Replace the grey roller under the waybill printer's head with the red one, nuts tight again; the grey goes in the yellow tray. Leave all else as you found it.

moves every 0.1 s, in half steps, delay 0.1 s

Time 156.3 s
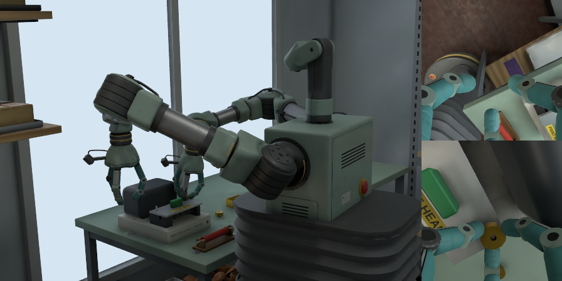C512 R478643697481598508503492600022t500483644i517511646m484510645e553571719 L440620622500600500425500567042t500529647i525486647m475486647e453542554

R501500501531344487500
R500498500526366492500
R500498500518410495500t500509496m514492493
hold
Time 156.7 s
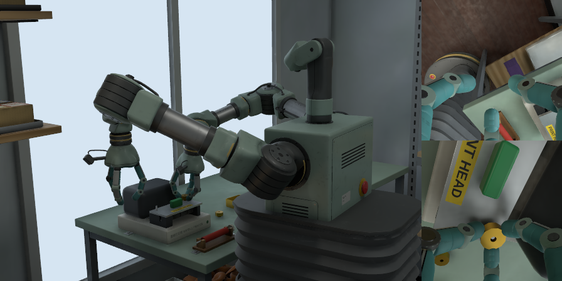C512 R478643697481598508429481568022t500483644i516511646m483509645e552566718 L440620622500600500425500567042t500529647i525486647m475486647e453542554

hold
hold
hold
Ri486489491m515492492
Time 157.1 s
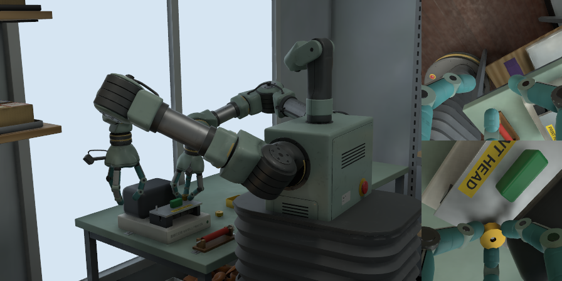C512 R478643697481598508416479551022t500482644i516511646m483509646e552565718 L440620622500600500425500567042t500529647i525486647m475486647e453542554

Rt500505498i492494496m509496496
Rt500501500i499499500m501500500
Rt500499500i501501500m499501500
Rt500499500i501501500m499501500
hold
R501500499500500500500
